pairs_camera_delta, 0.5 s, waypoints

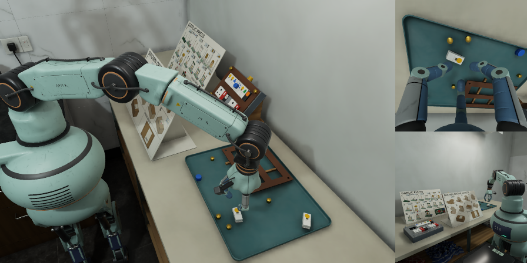R 123 200 855, -4 71 70, -9 -70 71, 39, tips 0 -28 147, 24 14 147, -24 14 146. Base. Camera 792, 0 -77 -64

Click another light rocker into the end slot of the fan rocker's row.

position x=+5 y=+27 z=-3 rotation rx=-0.4 ry=+0.0 rz=-0.6 grip=-1 thumb thumb_x=+0 thumb_y=+0 thumb_z=+0 index index_x=+0 index_y=+0 index_z=+0 middle middle_x=+0 middle_y=+0 middle_z=+0 | base forward=+0 left=+0 turn_left=+0.0
